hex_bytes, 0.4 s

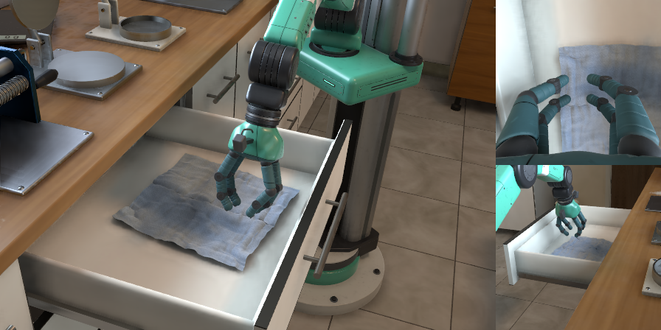R 27 627 826, -15 93 -33, -91 0 42, 26, tips 18 -21 147, 18 21 147, -18 21 147, -18 -21 147. Camera 1433, 3 55 84, 100 -5 0

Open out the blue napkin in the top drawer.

40E7FA6F67FB6EC7FCCAE801811800800800800800800800800800800
